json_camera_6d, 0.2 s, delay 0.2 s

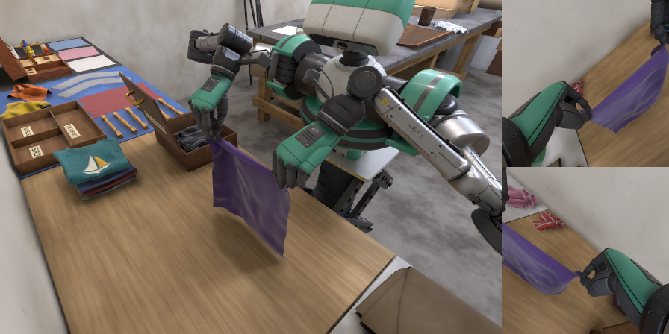R -86 -76 680, 3 82 57, -65 45 -61, 0, tips 15 47 121, 16 56 124, 7 45 63, -10 43 56, -22 42 51. L 69 32 551, -9 75 66, 86 -28 43, 0, tips 16 -41 124, 19 -53 125, 6 -46 63, -11 -44 56, -22 -42 51. Base. Camera 641, 0 -78 -63
{"right": {"position": [-0.086, -0.076, 0.680], "rotation": [0.761, 0.347, -0.548, -0.648, 0.451, -0.614], "gripper": 0.000, "thumb": [0.015, 0.047, 0.121], "index": [0.016, 0.056, 0.124], "middle": [0.007, 0.045, 0.063], "ring": [-0.010, 0.043, 0.056], "little": [-0.022, 0.042, 0.051]}, "left": {"position": [0.069, 0.032, 0.551], "rotation": [-0.511, -0.602, 0.614, 0.855, -0.284, 0.434], "gripper": 0.000, "thumb": [0.016, -0.041, 0.124], "index": [0.019, -0.053, 0.125], "middle": [0.006, -0.046, 0.063], "ring": [-0.011, -0.044, 0.056], "little": [-0.022, -0.042, 0.051]}, "base": [0.000, 0.000, 0.000]}

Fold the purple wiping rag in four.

{"right": {"position": [-0.091, -0.053, 0.692], "rotation": [0.761, 0.350, -0.546, -0.648, 0.450, -0.614], "gripper": 0.000, "thumb": [0.022, 0.080, 0.099], "index": [0.025, 0.018, 0.098], "middle": [0.007, 0.045, 0.063], "ring": [-0.010, 0.043, 0.055], "little": [-0.021, 0.041, 0.052]}, "left": {"position": [0.064, 0.054, 0.564], "rotation": [-0.511, -0.602, 0.614, 0.856, -0.286, 0.431], "gripper": 0.000, "thumb": [0.017, -0.061, 0.115], "index": [0.020, -0.035, 0.116], "middle": [0.006, -0.046, 0.063], "ring": [-0.011, -0.044, 0.056], "little": [-0.021, -0.042, 0.051]}, "base": [0.000, 0.000, 0.000]}
